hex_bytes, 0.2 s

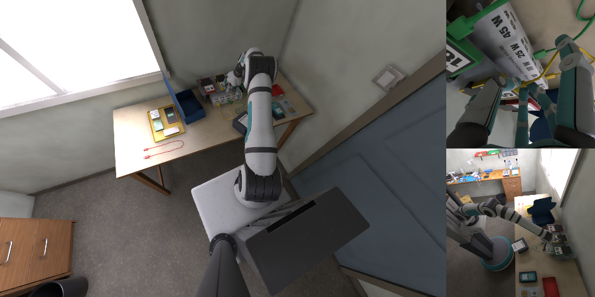R 34 736 861, -37 91 18, -84 -25 -49, 11, tips 0 -12 146, 90 -29 145, 16 9 148, 0 10 144, -90 -29 144. Base. Camera 1692, 0 89 46, 100 0 0

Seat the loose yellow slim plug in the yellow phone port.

7EE7FD7FF800800800FFF8007F280280080080080E8068057FC809814800800800800800800
